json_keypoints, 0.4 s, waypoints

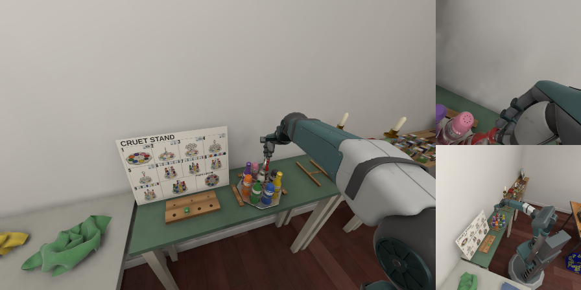R 583 253 170, 0 0 -100, 91 41 0, 1, tips 15 38 124, 24 53 126, 6 55 125. Base. Camera 19 214 571, 74 38 -55, 46 -89 0
{"arm": {"points": [582.5, 252.7, 289.7, 572.9, 248.4, 169.7, 592.3, 257.1, 169.8], "thumb": [15.2, 37.7, 124.3], "index": [24.1, 53.2, 125.7], "middle": [6.3, 54.9, 125.1]}, "base": [0.0, 0.0, 0.000]}

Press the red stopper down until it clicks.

{"arm": {"points": [582.5, 253.1, 287.6, 573.6, 248.8, 167.6, 591.8, 256.9, 167.7], "thumb": [15.3, 42.9, 123.3], "index": [23.2, 48.3, 124.7], "middle": [6.3, 50.9, 124.2]}, "base": [0.1, 0.0, 0.000]}
